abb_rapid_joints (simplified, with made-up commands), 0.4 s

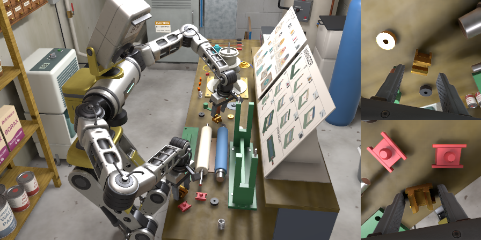R joints 74 53 -94 125 71 -81 -81, 337 -184 16, 1 -1 -100, -43 -90 0, 53. L joints 105 51 -125 99 -82 81 4, 410 308 56, -20 16 -97, -64 -77 0, 52. Torso joints 357. Base. Camera 551 -1046 949, -19 80 -57, 98 21 -3
T_ROB_R: MoveAbsJ [73.7,53.3,-94.5,124.7,71.4,-81.5,-81.3], v10, fine, tool0;
T_ROB_R: g_MoveTo 52.6;
T_ROB_L: MoveAbsJ [105.4,50.7,-125.0,98.8,-82.1,80.9,3.8], v10, fine, tool0;
T_ROB_L: g_MoveTo 51.8;
Set_torso [356.8];
Set_base [0.0,0.0,0.0];

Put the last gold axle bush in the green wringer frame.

T_ROB_R: MoveAbsJ [74.1,53.5,-94.1,125.0,72.0,-81.9,-81.3], v20, fine, tool0;
T_ROB_R: g_MoveTo 52.5;
